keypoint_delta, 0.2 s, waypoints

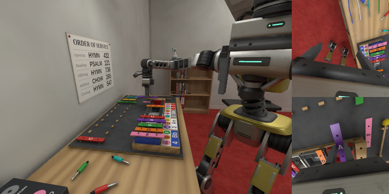R 3 245 844, -1 100 0, 17 0 98, 23. L 205 66 228, 0 100 0, -74 0 67, 110. Base. Camera 351, -1 29 96, 100 3 0

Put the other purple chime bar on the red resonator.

R545498485506500522498500477 L500500500 B500500500
